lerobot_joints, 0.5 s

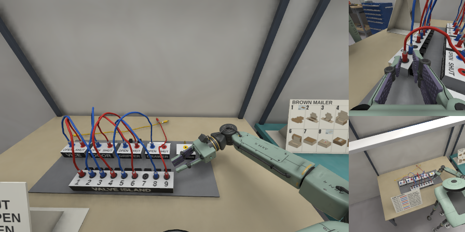R joints 84 99 -100 113 -12 84 -101, 525 -5 89, -41 86 -29, 90 43 0, 24. Torso joints 619. Base. Camera 244 2 516, 82 3 -57, 3 -100 0
{"j1.pos": 83.8, "j2.pos": 99.1, "j3.pos": -100.1, "j4.pos": 113.1, "j5.pos": -11.6, "j6.pos": 84.0, "j7.pos": -101.4, "grip.pos": 20, "t1.pos": 618.5, "forward.pos": 0.0, "left.pos": 0.0, "turn_left.pos": 0.0}

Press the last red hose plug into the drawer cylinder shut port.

{"j1.pos": 66.7, "j2.pos": 110.5, "j3.pos": -93.9, "j4.pos": 97.3, "j5.pos": -22.4, "j6.pos": 97.8, "j7.pos": -105.1, "grip.pos": 33, "t1.pos": 618.5, "forward.pos": -0.1, "left.pos": -0.1, "turn_left.pos": 0.0}
